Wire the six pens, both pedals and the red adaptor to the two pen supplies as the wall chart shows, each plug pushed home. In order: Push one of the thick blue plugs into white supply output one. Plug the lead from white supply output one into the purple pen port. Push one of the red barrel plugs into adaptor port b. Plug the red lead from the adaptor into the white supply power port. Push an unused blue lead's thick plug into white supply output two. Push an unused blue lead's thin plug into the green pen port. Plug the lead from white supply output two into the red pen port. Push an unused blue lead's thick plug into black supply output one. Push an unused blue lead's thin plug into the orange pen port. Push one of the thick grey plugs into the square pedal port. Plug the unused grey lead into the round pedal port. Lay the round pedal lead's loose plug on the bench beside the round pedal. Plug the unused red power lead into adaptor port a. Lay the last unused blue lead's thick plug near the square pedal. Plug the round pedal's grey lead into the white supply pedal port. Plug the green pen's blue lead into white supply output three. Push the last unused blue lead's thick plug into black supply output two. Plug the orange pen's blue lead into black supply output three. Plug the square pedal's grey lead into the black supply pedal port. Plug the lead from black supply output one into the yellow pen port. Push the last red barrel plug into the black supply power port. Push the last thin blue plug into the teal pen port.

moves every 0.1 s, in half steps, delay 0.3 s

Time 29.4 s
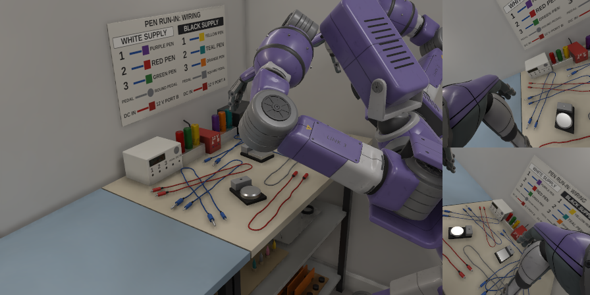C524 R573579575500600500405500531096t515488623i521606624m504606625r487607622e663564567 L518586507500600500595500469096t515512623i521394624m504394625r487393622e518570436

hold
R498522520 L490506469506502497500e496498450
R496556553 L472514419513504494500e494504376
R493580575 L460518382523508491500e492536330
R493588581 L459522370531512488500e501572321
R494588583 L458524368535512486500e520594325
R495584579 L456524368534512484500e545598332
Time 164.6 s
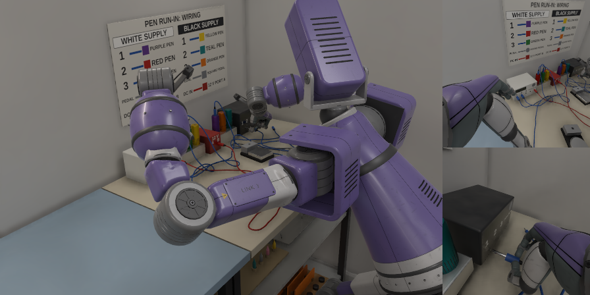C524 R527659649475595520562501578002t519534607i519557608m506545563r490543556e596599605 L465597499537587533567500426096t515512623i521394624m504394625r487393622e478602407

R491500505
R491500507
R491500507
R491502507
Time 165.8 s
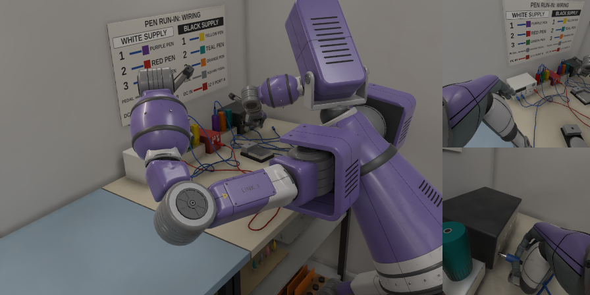C524 R522659652475595520562501578001t518534607i519557608m506545563r490543556e590600604 L466597499537587533567500426096t515512623i521394624m504394625r487393622e478602407

R487500510
R485500510
R485500512
R485498512
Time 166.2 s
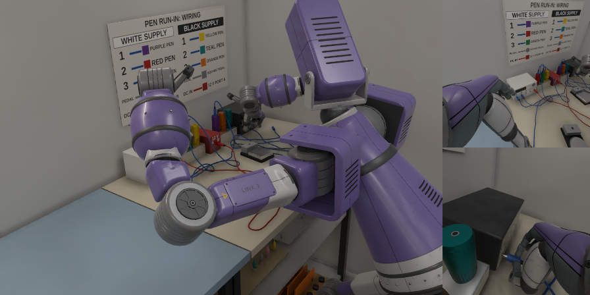C524 R521659653475595520563500578001t516535606i519557608m506545563r490543556e588600604 L466597499537587533567500426096t515512623i521394624m504394625r487393622e478602407

R485500512
R483500512
R485500512
hold
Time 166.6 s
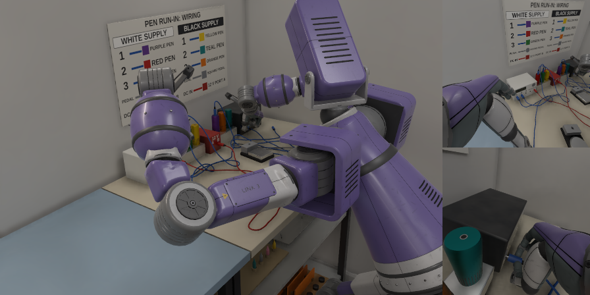C524 R519659655475595520563500578001t515535606i519557608m506545563r490543556e586600604 L466597499537587533567500426096t515512623i521394624m504394625r487393622e478602407

Rt505519489i504479484m500500499
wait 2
R495498505t503510495i502488493
R500498500t500501500i500499500m500500501
R500496500t500499500i500501500
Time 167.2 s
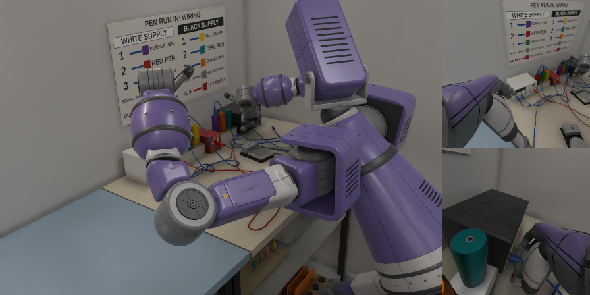C524 R518659655475595520563500578001t514535606i519557608m506545563r490543556e585601603 L466596499537587533567500426096t515512623i521394624m504394625r487393622e478602407

R500498500t500498500i500502500
R500498500t500498500i500502500
R502496498t500497500i500503500
R502488498t501493501i499508499m500499504r500499504
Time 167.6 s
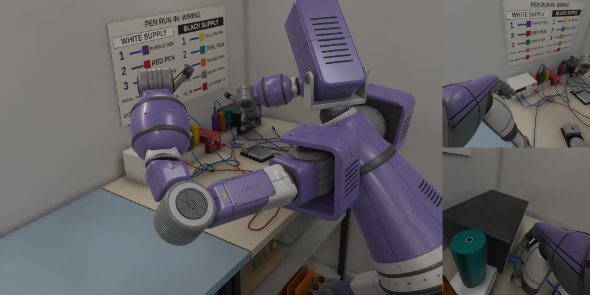C524 R518659655474595520562501578003t514534606i519559609m506545563r490543556e586600604 L465597499537587533567500426096t515512623i521394624m504394625r487393622e478602407

R504478498t502495501i499507499m500500506r500499505e504482500
R517466488498494498500t502497500i499504499m500500506r500499505
R529454476496486498500m500500506r500499505
R536438460492472497500m500499505r500499504
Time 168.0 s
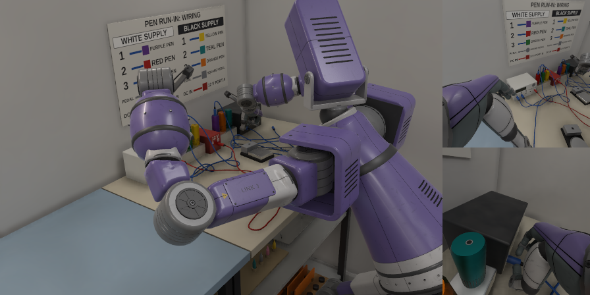C524 R519656655475595520562501578012t515527607i518566608m506544567r490542559e586599604 L465597499537587533567500426096t515512623i521394624m504394625r487393622e478601407

R526426449487458495500t501500500r500499504
R508422447487448491500
R488426449487446489500
R474428451486446487500e509468493
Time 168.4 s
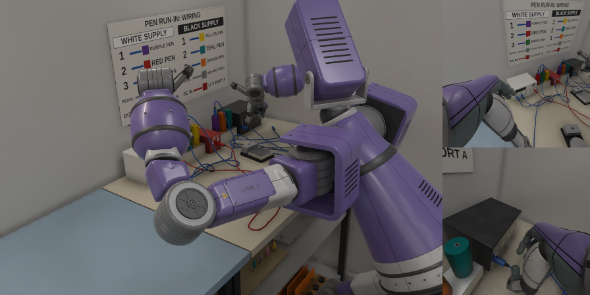C524 R525644647474596510547504588013t517527606i518567607m506543574r490541565e600593604 L465597499537587533567500426096t515512623i521394624m504394625r487393622e478601407

R471434455488446487500e495466493
R469438457488446487500
R469440457490446487500
R469442459492446487500
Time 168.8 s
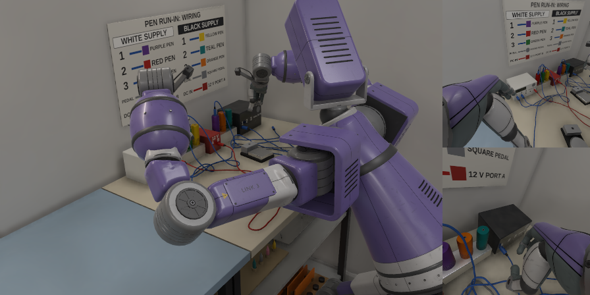C524 R521629636481598493510509599013t517527606i518567607m506543574r490540566e603587603 L465597499537587533567500426096t515512623i521394624m504394625r487393622e478602407

R469440457494444485500
R467442458496446484500
R467442458498446484500e460464485
R467442456498446484500
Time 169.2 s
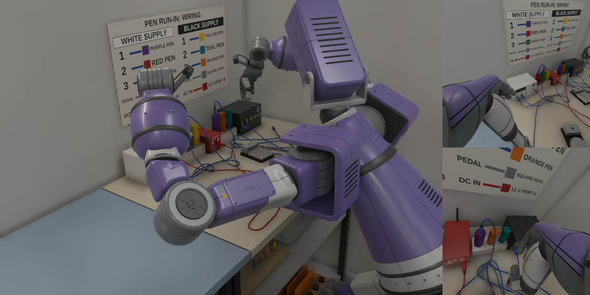C524 R516617627497598483473516595013t517527606i518567607m506543574r490540566e598582602 L465597499537587533567500426096t515512623i521394624m504394625r487393622e478602407

R466440454500446484500
R466440454502446484500
R464438452504446485500
R462434448504446485500
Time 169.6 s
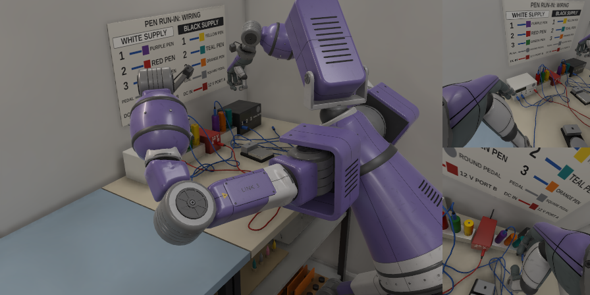C524 R509605618515598484441522578013t517527606i518567607m506543574r490540566e588575598 L465597499537587533567500426096t515512623i521394624m504394625r487393622e478601407

R461430444506448485500
R461428440507450487500
R461426440507454489500
R468438451505472493500e451462445
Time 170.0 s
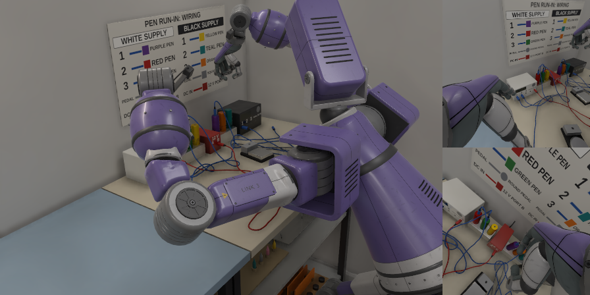C524 R502591607530595496418527551013t517527606i518567607m506543574r490540566e576568591 L465597499537587533567500426096t515512623i521394624m504394625r487393622e478601407

R475452463504488498500e464468452
R488472479502496500500
hold
hold
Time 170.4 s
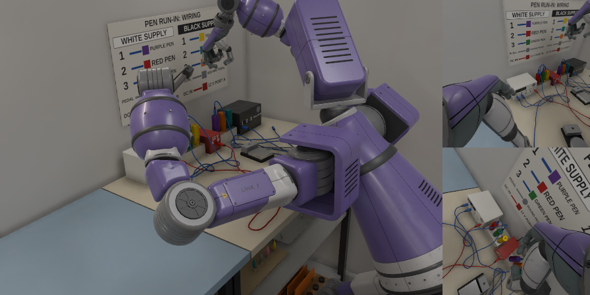C524 R496578597534594507410530533013t517527606i518567607m506543574r490540566e565561580 L465597499537587533567500426096t515512623i521394624m504394625r487393622e478601407

hold
hold
Li499500500m500507500r500502500
Li497500500m500533494r500520501
